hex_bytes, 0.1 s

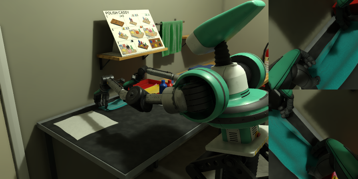R -60 545 1542, -2 100 2, -89 -3 46, 35, tips 15 22 125, 21 73 126, 4 72 126, -13 71 122, -27 73 110. L -201 545 1405, -2 100 2, 47 3 -88, 36, tips 15 -22 124, 21 -73 126, 4 -74 125, -13 -71 122, -27 -73 109. Base. Camera 1365, -1 30 95, 100 3 0

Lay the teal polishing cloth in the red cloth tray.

8008008008008008008158008008008008008008008008008008008008008008007F37F87FA8008008008618008008008008008007F98177FE800800800800800800800800800
